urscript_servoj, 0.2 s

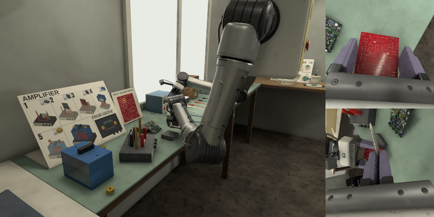R joints 21 22 -19 89 82 -86 161, 499 -141 898, -5 83 -56, 63 -41 -66, 5. L joints 8 10 -43 106 24 -69 151, 394 -42 814, 28 -54 -79, -94 -32 -11, 75. Torso joints 407. Base. Camera -113 850 1209, 53 -79 -29, -83 -56 0
servoj([0.3713, 0.3894, -0.3266, 1.5600, 1.4229, -1.5003, 2.8142]) # right
rq_move(241) # right
servoj([0.1410, 0.1747, -0.7499, 1.8445, 0.4266, -1.1994, 2.6440]) # left
rq_move(52) # left
set_torso([0.407])
set_base([0.000, 0.000, 0.0000])

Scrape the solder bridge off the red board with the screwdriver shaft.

servoj([0.3501, 0.3086, -0.3732, 1.5801, 1.3139, -1.3991, 2.8948]) # right
rq_move(254) # right
servoj([0.0279, 0.1522, -0.6314, 1.8770, 0.4078, -1.0718, 2.6413]) # left
rq_move(79) # left
set_base([0.000, 0.000, -0.0002])
